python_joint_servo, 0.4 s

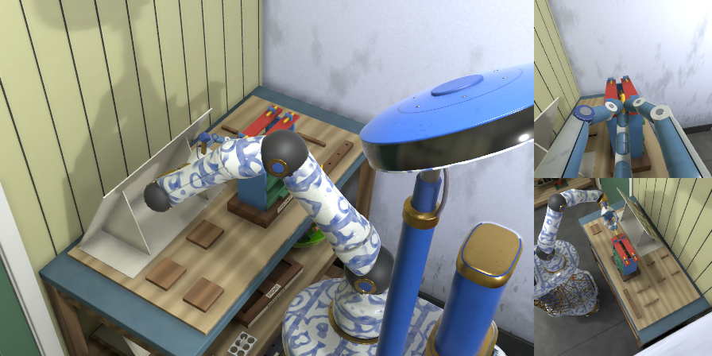R joints -15 30 4 98 -73 107 -102, 490 -102 303, -10 -99 -6, -81 11 -58, 3, tips 0 -8 146, 9 5 146, -8 5 146. Torso joints 500. Base. Camera -246 883 1290, 41 -63 -67, -84 -55 0
arm.servo_j([-0.266, 0.529, 0.062, 1.718, -1.279, 1.872, -1.785])
arm.gripper.move(0.003)
arm.move_thumb(0.000, -0.008, 0.146)
arm.move_index(0.009, 0.005, 0.146)
arm.move_middle(-0.008, 0.005, 0.146)
torso.move(0.500)
base.move(0.000, 0.000, 0.000)

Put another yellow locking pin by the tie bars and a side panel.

arm.servo_j([-0.359, 0.586, -0.040, 1.742, -1.313, 1.769, -1.833])
arm.gripper.move(0.000)
arm.move_thumb(0.000, -0.001, 0.142)
arm.move_index(-0.002, -0.001, 0.140)
arm.move_middle(0.002, 0.000, 0.140)
